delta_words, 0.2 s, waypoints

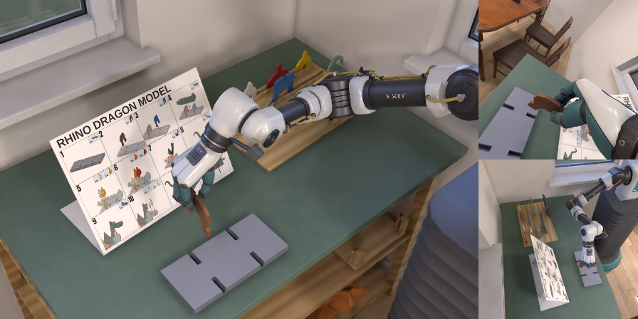R -61 944 843, 0 100 0, -83 0 -55, 5, tips 15 36 125, 23 56 125, 6 55 126, -10 41 62, -22 40 57. Base. Camera 1152, 2 70 72, 100 -3 0

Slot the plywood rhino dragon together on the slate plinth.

R right 0 tipaway 0 close 5t500504499i500498499m501498499r500500500l500500500 B500500499
